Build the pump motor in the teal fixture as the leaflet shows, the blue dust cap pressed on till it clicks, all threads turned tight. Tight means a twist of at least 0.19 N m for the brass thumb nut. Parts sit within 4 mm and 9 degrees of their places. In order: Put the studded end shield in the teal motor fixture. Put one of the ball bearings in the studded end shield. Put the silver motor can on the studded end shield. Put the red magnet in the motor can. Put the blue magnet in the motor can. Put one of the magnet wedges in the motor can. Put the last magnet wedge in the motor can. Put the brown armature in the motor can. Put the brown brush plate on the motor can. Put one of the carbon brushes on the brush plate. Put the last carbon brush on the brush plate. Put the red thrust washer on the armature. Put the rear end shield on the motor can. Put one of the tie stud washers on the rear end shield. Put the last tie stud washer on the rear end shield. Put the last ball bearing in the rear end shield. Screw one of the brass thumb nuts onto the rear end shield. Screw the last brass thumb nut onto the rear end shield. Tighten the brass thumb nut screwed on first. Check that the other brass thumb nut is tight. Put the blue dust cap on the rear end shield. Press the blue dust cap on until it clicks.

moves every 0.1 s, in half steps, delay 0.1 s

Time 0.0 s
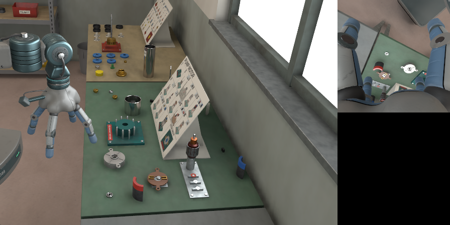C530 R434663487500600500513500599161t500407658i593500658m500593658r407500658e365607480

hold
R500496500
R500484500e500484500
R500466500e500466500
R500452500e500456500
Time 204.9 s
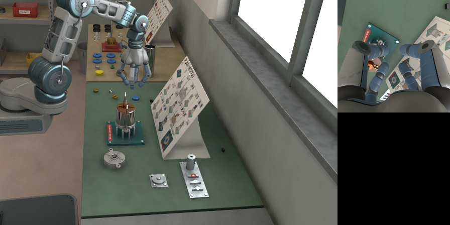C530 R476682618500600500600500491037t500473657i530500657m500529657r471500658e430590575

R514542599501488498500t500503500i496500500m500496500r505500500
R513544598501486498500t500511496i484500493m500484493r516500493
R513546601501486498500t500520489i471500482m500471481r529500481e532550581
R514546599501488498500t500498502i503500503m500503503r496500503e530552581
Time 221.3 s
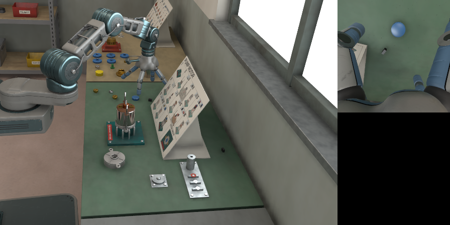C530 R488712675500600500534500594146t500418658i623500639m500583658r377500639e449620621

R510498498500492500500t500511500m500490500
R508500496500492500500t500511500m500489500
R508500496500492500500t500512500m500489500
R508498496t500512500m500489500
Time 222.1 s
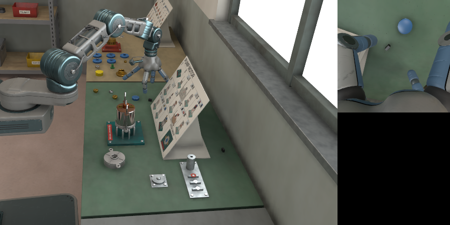C530 R492711674500600500525500597094t500446658i624500638m500559658r376500639e450621620

R508496491500496500500t500512500m500488500
R508496491t500512500m500488500
R506496492500498500500t500512500m500487500
R505496494t500512500m500487500
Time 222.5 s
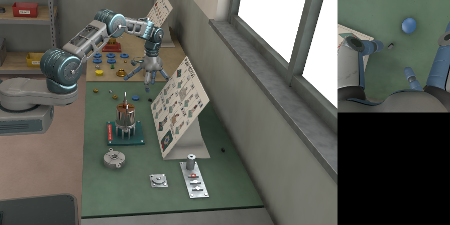C530 R493711672500600500522500598066t500461658i624500638m500546658r376500639e451621619

R505498494t500512500m500487500
R505500494t500513500m500487500
R504504495t500513500m500487500
R501508496t500506500m500486500
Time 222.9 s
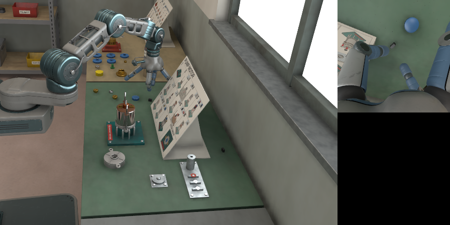C530 R494710671500600500522500598036t500476658i624500638m500531658r376500639e451620618

R500512497m500494499
R500514500500498500500t500511495i499500501m500484493r501500501
R500512500t500502500i500500499m500496500r500500499
Rt500510495i498500501m500484493r501500501
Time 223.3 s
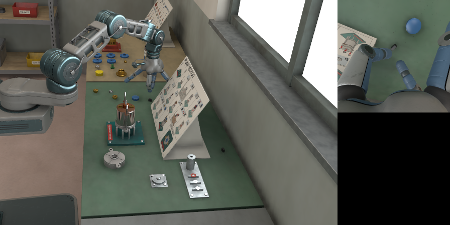C530 R494713670500600500521500598013t500485656i624500639m500517655r377500639e452621618

Rt500515491i495500504m500475485r505500504
Rt500496502i501500499m500503502r499500499
Rt500491505i502500499
R500512500t500490505m500513506
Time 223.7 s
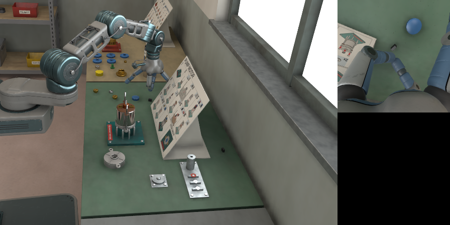C530 R494713670500600500521500598001t500489654i622500640m500508653r378500640e452622618

R500536500
R500552500t500498500
R500552500e508530509
R500542500e506530505
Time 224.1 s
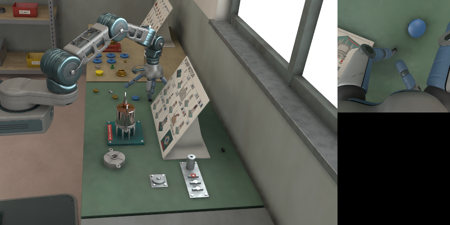C530 R494721670500600500521500598019t500481658i624500638m500519657r376500638e453625620

R500532500
R500518500
R500508500
hold
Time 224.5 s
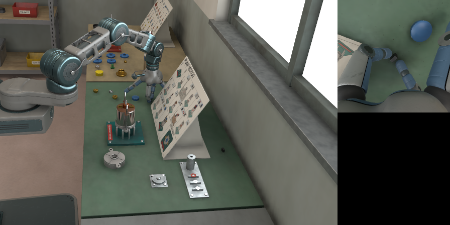C530 R494727671500600500521500598019t500481657i624500638m500519657r376500638e454629620

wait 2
Rt500505500m500495500
hold
Rt500505500m500495500
Rt500505500m500495500
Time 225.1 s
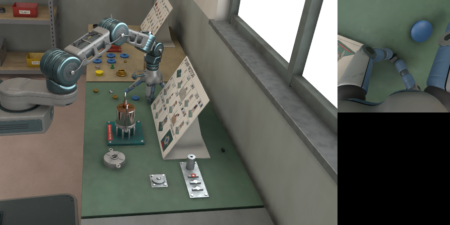C530 R494727670500600500521500598013t500485657i624500638m500516658r376500638e454629620

Rt500505500m500495500
Rt500505500m500495500
Rt500502499m500497498
R500500500t500504497i498500502m500492495r503500503
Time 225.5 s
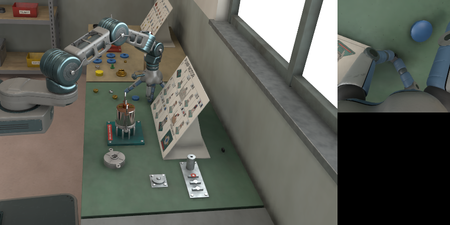C530 R494727670500600500521500598005t500489658i624500638m500513658r376500638e454629620

Rt500507495i494500505m500488492r506500505
Ri493500506r507500506
Ri493500506m500489494r507500505
Ri493500505r507500505
